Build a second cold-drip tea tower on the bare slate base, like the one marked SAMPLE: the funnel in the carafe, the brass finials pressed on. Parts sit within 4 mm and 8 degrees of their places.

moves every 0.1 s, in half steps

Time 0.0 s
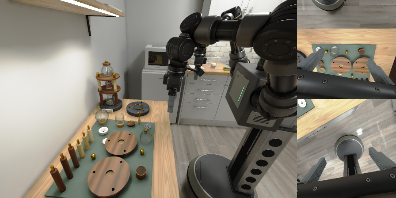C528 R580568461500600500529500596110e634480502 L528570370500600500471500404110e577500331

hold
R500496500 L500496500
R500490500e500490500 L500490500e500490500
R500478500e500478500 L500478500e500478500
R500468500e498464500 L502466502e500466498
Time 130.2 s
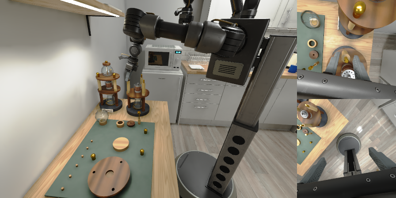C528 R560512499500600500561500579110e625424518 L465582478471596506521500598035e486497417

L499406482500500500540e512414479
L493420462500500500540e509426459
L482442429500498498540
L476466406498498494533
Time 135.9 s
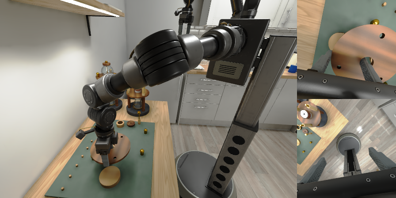C528 R561512499500600500561500579110e625424518 L462622345499600500494500600072e508516326

L501444608502494498500
L503448610
L503450610500494500500
L505452612500496500500
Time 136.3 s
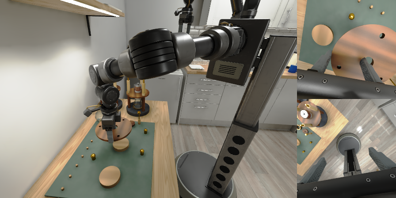C528 R560512499500600500561500579110e625424518 L462611368499600500490500600072e504515331

L507454612500494500500
L509456614502494500500
L513458611e459486559
L515456613502496498500e459482565
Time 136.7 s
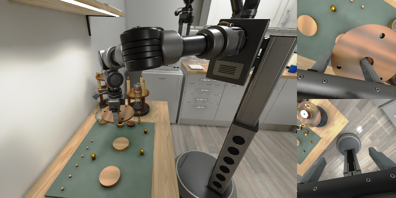C528 R560512499500600500561500579110e625424518 L464604387499600500487500599072e497514341

L517454613500494498500e458470574
L519452611500494500500e462456577
L521444607500494500500e466440581
L522436601e474430576
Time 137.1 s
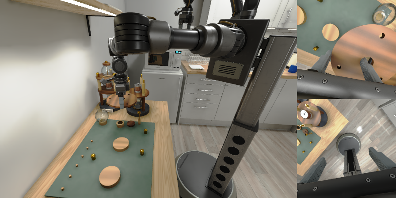C528 R560512499500600500561500579110e625424517 L467593410500600500483500599072e489506356

L522428595502494500500e482426576
L523424590500494500500e488426573
L523424590500494500500e492428579
L526430594500496500500e497432585
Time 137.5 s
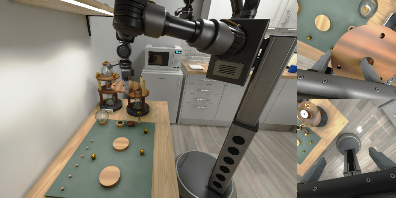C528 R560512499500600500561500579110e625424517 L471581426500600500480500598072e486492371

L528444600500494500500e499444586
L532458606502494500500
L539476611502494500500
L543492611502496498500
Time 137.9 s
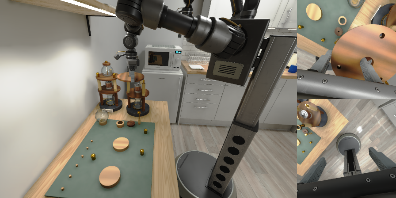C528 R561512499500600500561500579110e625424517 L478572448499600500476500597072e486484388

L547510607500496498500
L546518599500496500500
L540520577
L531516556e506508552
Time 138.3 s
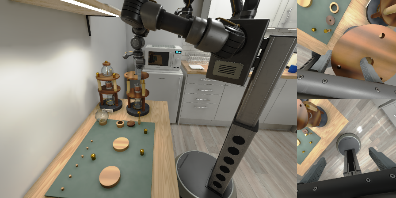C528 R560512499500600500561500579110e625424517 L486575466500600499474501596072e487486407

L516508527e504502526
Le503496508
L500500500502500500500
hold
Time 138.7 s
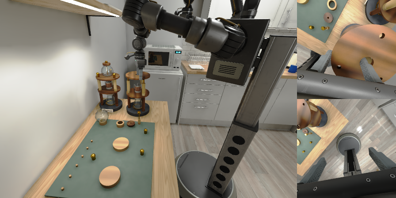C528 R560512499500600500561500579110e625424518 L487576468500600500474500596072e487486411

L500498500
L500502500
L500508502
L498514502500498500500
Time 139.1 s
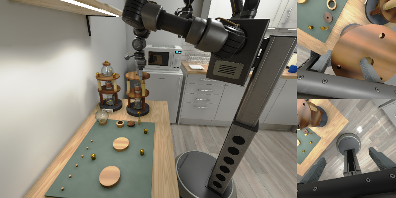C528 R561512499500600500561500579110e625424518 L487577468500600500474500596072e487486411

L500514500
L500518500
L500522500
L500526500
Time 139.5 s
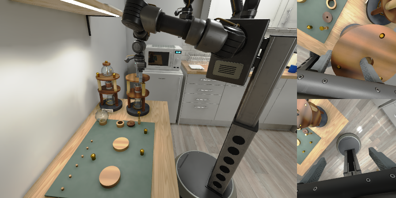C528 R560512499500600500561500579110e625424518 L487581468500600500473500596072e487489412

L500526500
L500522500
hold
hold
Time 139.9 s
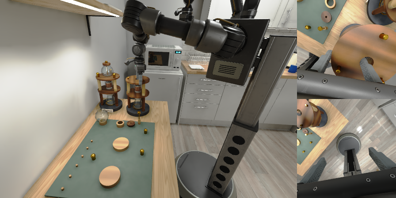C528 R560512499500600500561500579110e625424518 L487585468500600500473500596072e486491412

hold
L502498500500500500514
hold
hold
L500496500
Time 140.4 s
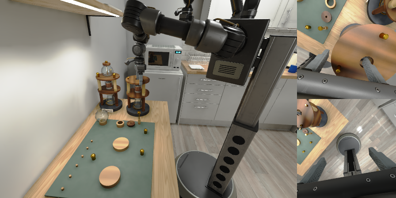C528 R560512499500600500561500579110e625424518 L487584468500600500473500596086e486491412

L500480498
L497460492
L491442465502502500500
L487440433502502500460
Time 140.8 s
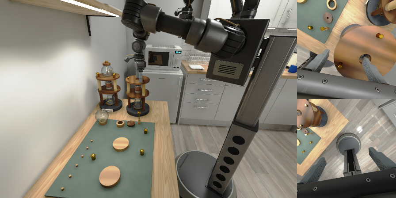C528 R560512499500600500561500579110e625424518 L486578466500600500473500596086e486487409

L488462401500504500460
L493492386500504500460e496490394
L503528383498504500460
L512550393500506500500
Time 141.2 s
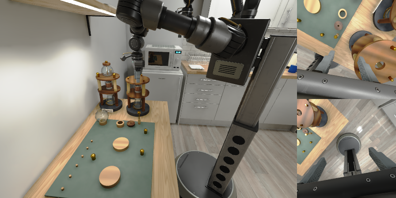C528 R560512498500600500561500579110e625424518 L485575446500600501475499597053e485485389

L523572406
L527584416500506500500
L532594425
L535600433498506500500
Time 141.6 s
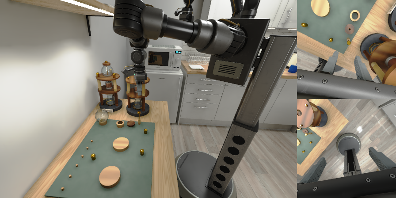C528 R561512499500600500561500579110e625424518 L490590429500600501479499598042e485496374

L535604441
L536606449500506500500
L534606453
L533608457500506500500
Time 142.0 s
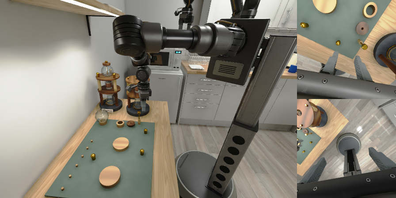C528 R560512499500600500561500579110e625424518 L496611419500600500482500598042e485509368

L525610462
L519608466500504500500
L510588475
L503562486502502500500e509546489
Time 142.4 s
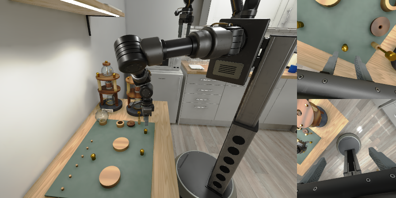C528 R560512499500600500561500579110e625424518 L500631412500600499485501599042e486522367

L500532496e507528489
L502512498
L500500500
hold
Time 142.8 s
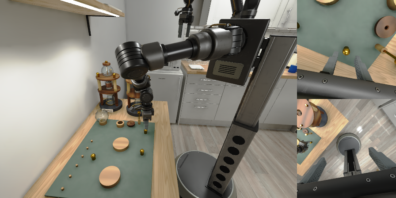C528 R561512499500600500561500579110e625424518 L500635411500600500485500599042e487526365

hold
hold
L502516500
L502532500
L502542500
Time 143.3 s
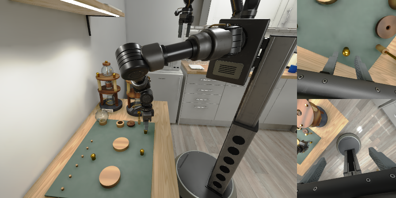C528 R561512499500600500561500579110e625424518 L501638411500600500485500599042e487528366

L500538500
L500530500
L500522500500500500472
L500514500
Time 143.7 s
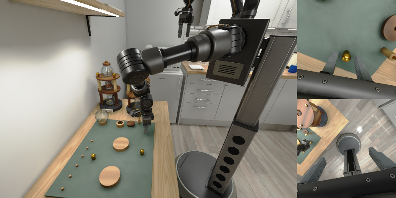C528 R560512499500600500561500579110e625424518 L500644411500600500485500599042e488532368

hold
hold
hold
hold
L502496500
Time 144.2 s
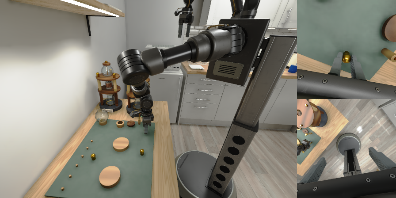C528 R560512499500600500561500579110e625424518 L500645411500600500485500599022e488532368

L502480500500500500490
L500456502
L495426508
L491404517e492442497
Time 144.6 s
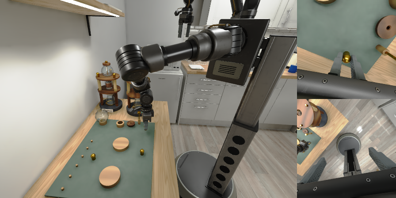C528 R560512499500600500561500579110e625424518 L500635412500600501485499599021e487528366

L486394531498502500500e487436511
L481392542498504500500e486432521
L478396550498506500500e486436529
L474398554500506500500e489434533
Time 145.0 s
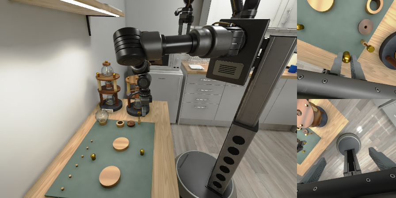C528 R560512499500600500561500579110e625424518 L496615420500600500488500599021e485516368

L475402558500506500500
L475402560500506500500
L477406562
L477404564500504500500
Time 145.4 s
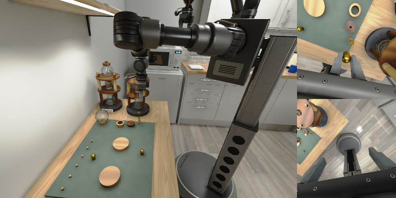C528 R560512499500600500561500579110e625424518 L492596431500600500491500600021e484504376

L479410568500506500500e500430554
L480410572500506500500e505422564
L482416580498506500500e510420575
L487422585500504500500e516424579
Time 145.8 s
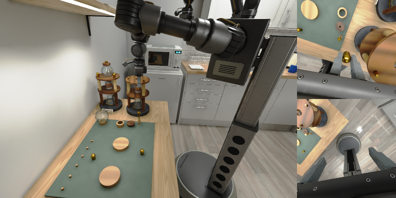C528 R560512499500600500561500579110e625424518 L488582443500600500495500600021e484490387

L491432593500506500500e519436587
L494442599e519452591
L498460606500506500500e520472599
L501474612500506500500
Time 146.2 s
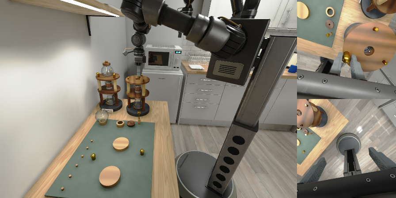C528 R561512499500600500561500579110e625424518 L487570464500600500499500600021e488480404

L507488616500506500500
L509498618500504500500
L513506613502504502500
L514510605502504502500
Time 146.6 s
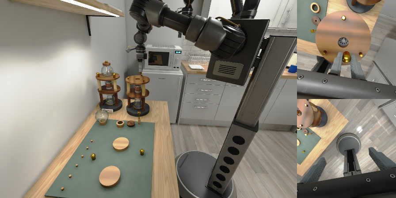C528 R561512499500600500561500579110e625424517 L488570487500600500502500600021e494481426

L511508583
L509506558
L504502530
hold
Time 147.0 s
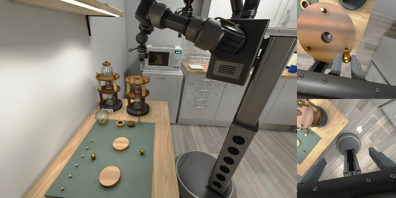C528 R561512499500600500561500579110e625424517 L490570497500600500502500600021e499483438

L500500500
hold
hold
L498510500
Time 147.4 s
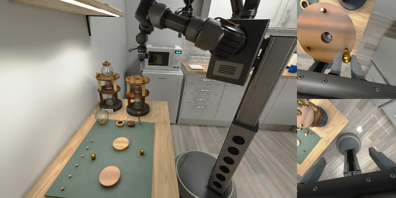C528 R560512499500600500561500579110e625424518 L490571497500600500502500600021e499483438

L498520498
L498524498
L500520498
L500516500
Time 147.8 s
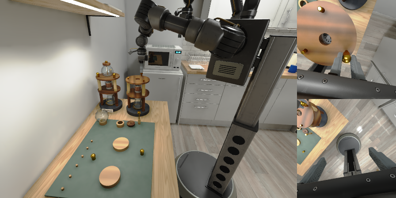C528 R560512499500600500561500579110e625424518 L489575497500600500502500600021e498486438

L502516500
L500518500
L500520500
L500514500
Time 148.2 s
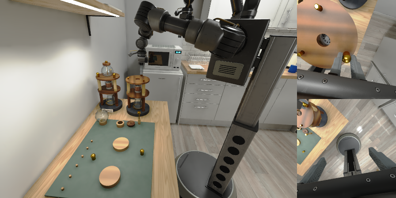C528 R561512499500600500561500579110e625424518 L490578497500600500502500600021e498488439

L500506500
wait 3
L500510500
L500516500
L500522498
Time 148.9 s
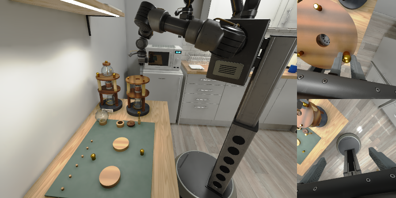C528 R561512499500600500561500579110e625424518 L490578497499600501502499600021e497489439

L500528498498502498500e500512506
L500530498e500512506
L498532500e500514506
hold
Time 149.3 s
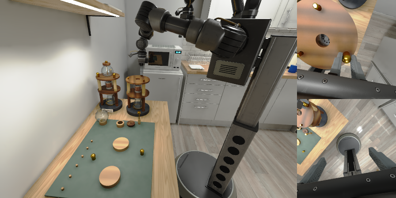C528 R561512498500600500561500579110e625424518 L490579497499600500503500600022e498489439

L498526498
L500514498
L500502498
L500494498
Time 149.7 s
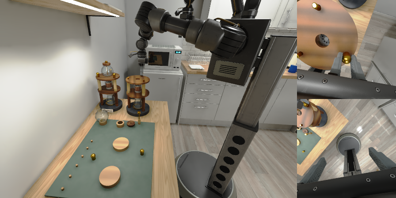C528 R561512499500600500561500579110e625424518 L490579497500600500503500600021e498489439

L500488498
L500486500
hold
hold
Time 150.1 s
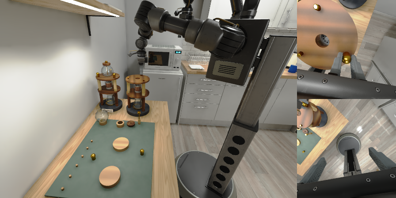C528 R560512499500600500561500579110e625424518 L489578497500600500503500600021e498488439

hold
hold
L500508500
L502512498
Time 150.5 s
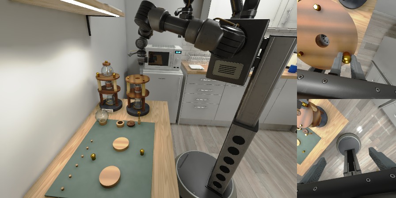C528 R560512499500600500561500579110e625424518 L489578497500600500503500600021e498488439

L502512498
L500502498500500500515
hold
L500500500
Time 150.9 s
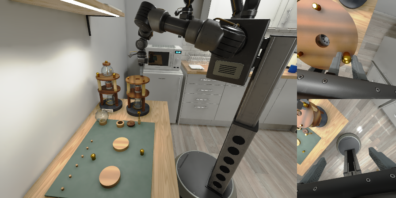C528 R561512499500600500561500579110e625424518 L490579497500600500503500600027e498489439

hold
L500496500
L500478500
L502456498
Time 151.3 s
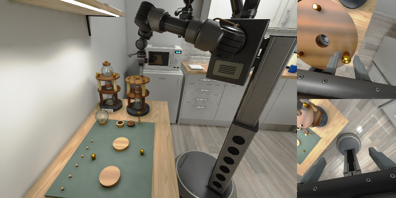C528 R560512499500600500561500579110e625424518 L489578497500600500503500600036e498488439

L501434488
L500426470500500500506
L495440438
L491464406e469466408
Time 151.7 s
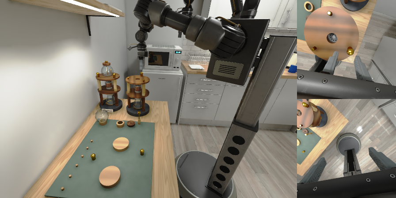C528 R561512499500600500561500579110e625424518 L489566492500600500503500600042e497480432

L487494389500498502500e464480395
L485512385500498504500
L487530387500500504500
L487538389498500506500
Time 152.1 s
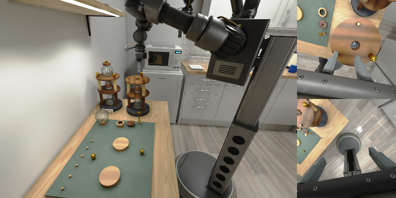C528 R560512499500600500561500579110e625424518 L487567470498600501502499600042e490478412

L485546393498500506500
L486550397498500506500
L484556397498500506500
L484558399500500506500e489534415
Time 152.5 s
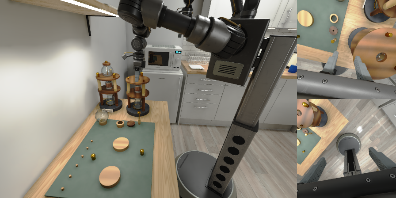C528 R561512499500600500561500579110e625424518 L484576450494600500503500600042e486484394

L484562403500500506500
L487566407500500506500
L489570407498498506500
L489572409500498506500
